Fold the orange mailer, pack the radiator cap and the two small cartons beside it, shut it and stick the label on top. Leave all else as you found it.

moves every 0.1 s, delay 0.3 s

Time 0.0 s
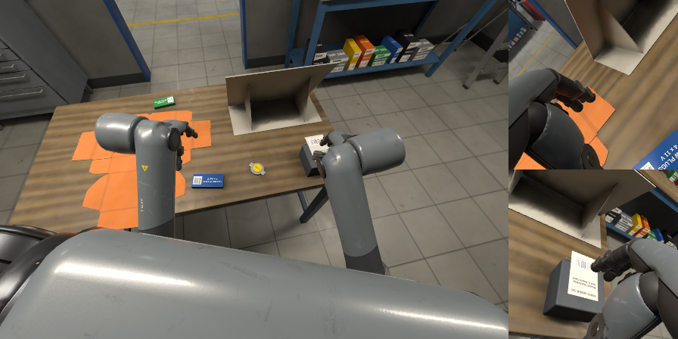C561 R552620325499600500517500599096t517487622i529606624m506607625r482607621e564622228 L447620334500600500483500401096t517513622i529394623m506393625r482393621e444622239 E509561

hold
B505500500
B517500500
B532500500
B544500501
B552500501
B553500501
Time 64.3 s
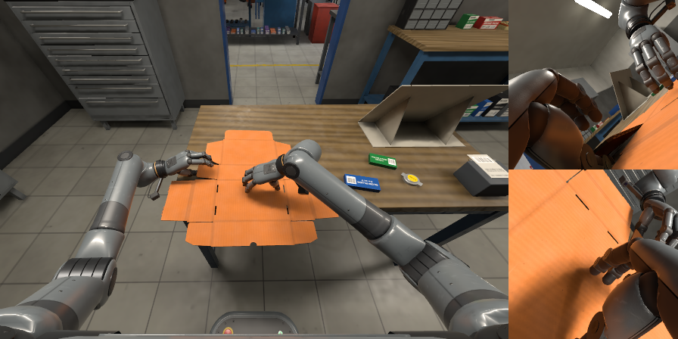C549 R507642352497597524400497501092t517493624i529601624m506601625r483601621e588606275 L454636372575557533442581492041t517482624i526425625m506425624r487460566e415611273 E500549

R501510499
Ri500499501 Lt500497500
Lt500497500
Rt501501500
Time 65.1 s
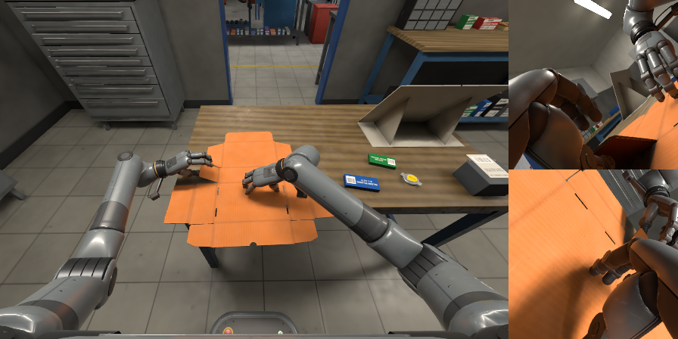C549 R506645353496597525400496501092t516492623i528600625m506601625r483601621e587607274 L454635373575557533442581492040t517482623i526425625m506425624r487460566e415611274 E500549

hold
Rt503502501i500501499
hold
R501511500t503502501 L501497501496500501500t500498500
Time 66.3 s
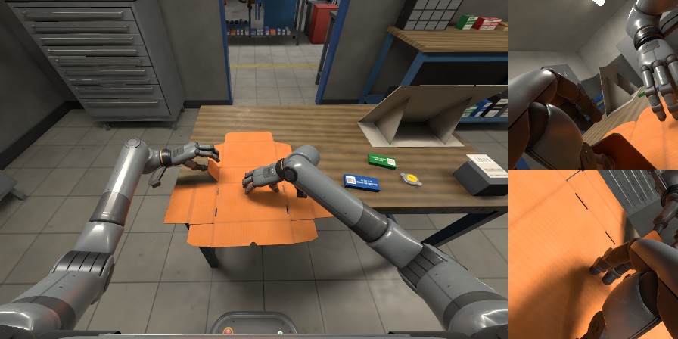C549 R506645353496597525400496501093t516492623i529601624m506601625r483601621e587607274 L462628373571568518434574484040t516482624i526425625m506425624r487460566e413609276 E500549

Rt504503501 L526510503499500506500
L522514503499500506500
Rt504504501 L518516503499500506500
Ri500500499 L513517503499500505500t501500500
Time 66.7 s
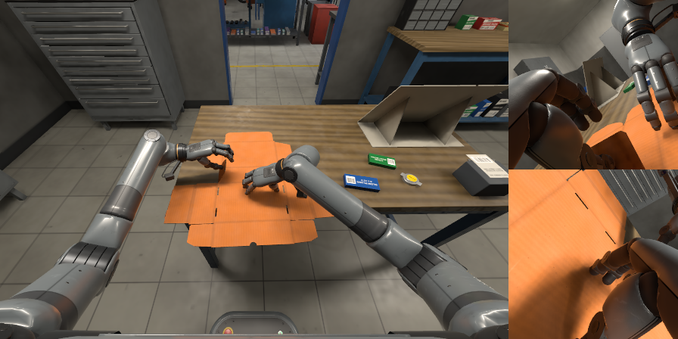C549 R506645353496597525400496501092t516492623i529601625m506601625r483601621e587607275 L475629373565575514426566485039t517481624i526425625m506425624r487460566e415608279 E500549

L509517502499500503500
L506514502
L503508502499500501500
Rt505505502i500498500 L497498502500500500500t500501500
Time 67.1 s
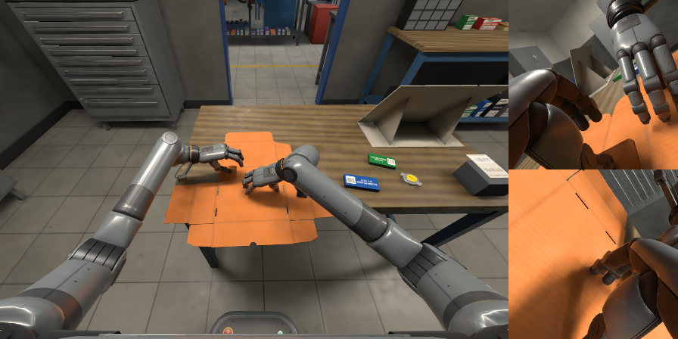C549 R506645353496597526400496501093t516492623i529601625m506601625r483601621e587607275 L482636373558580513421560484039t517480623i526425625m506425624r487460566e418608281 E500549

L491487502501500497500
Ri500498501 L484481501501500495500
Rt505505502 L478481500501500493500t499502500
L478485492500499496500
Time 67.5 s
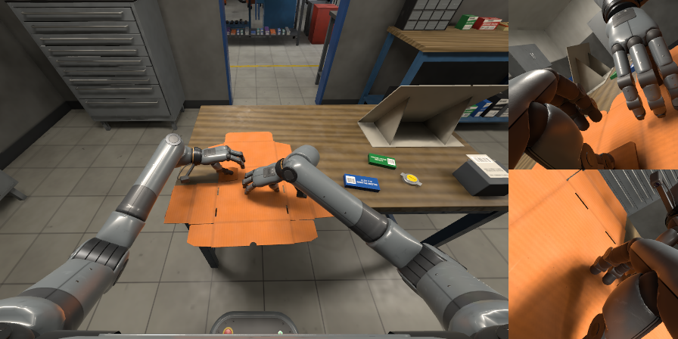C549 R506645353497597526400496501093t516492623i529602624m506601625r483601621e587607275 L482636373558580513421560484039t518480623i526425625m506425624r487460566e419609281 E500549

Ri500497501 L487489474498497504500t499501500
R501514499 L496491459497496510500
Rt505505502 L500492454496496512500
L501494463496497510500
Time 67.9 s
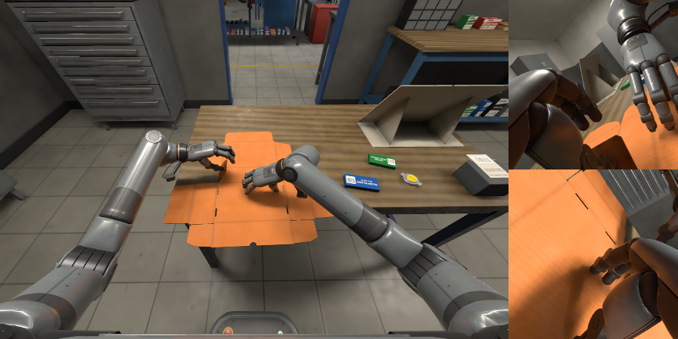C549 R506645353496597525400496501093t517492623i529602624m506601625r483601621e587607274 L473628370562577514425564484040t517482623i526425625m506425624r487460566e414609277 E500549

Ri500497501 L502498482498499505500
hold
Ri500496501
Rt505506502
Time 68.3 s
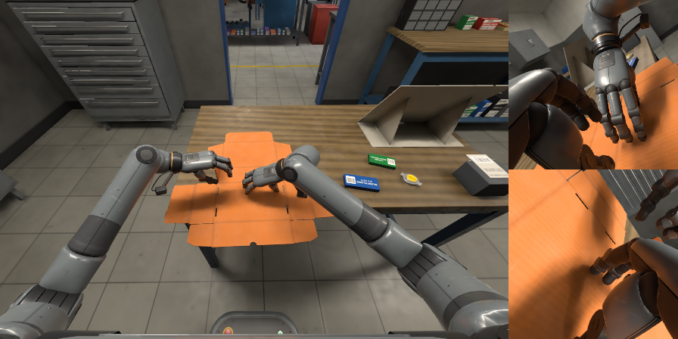C549 R506645353496597526400496501093t517492623i529602624m506601625r483601621e587607275 L473625352548587514417550477040t517482623i526425625m506425624r487460566e403611261 E500549

hold
hold
L499502503
hold
hold
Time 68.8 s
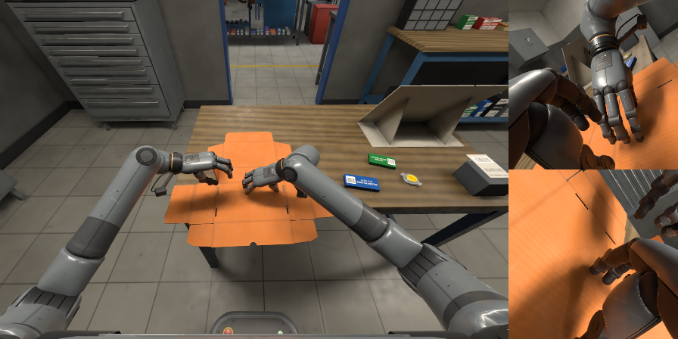C549 R506645353496597526400496501093t517492623i529601625m506601625r483601621e587607275 L473625352548587514417550477040t517482623i526425625m506425624r487460566e403611260 E500549

Ri500496501
Rt505507502
Rt503504501i499495501m500498500r500498500 L501502501t500502500i500497500m500498500
R501507500499500499500t501507500i499491500m500492500r501493500 L508505487497501505500t500508500i501491500m500492500
R501498500500500500500t500511500i499487500m500488500r501489500 L516509470495502511500t500513500i501486500m500487500
R505482502t500514501i499486501m500488500r501489500e503498499 L520510462494502513500t500517500i502484500m500484500
R512467504501501502500t500513500i499487500m500488500r501489500 L521509459494502513500t500518500i501486500m500483500
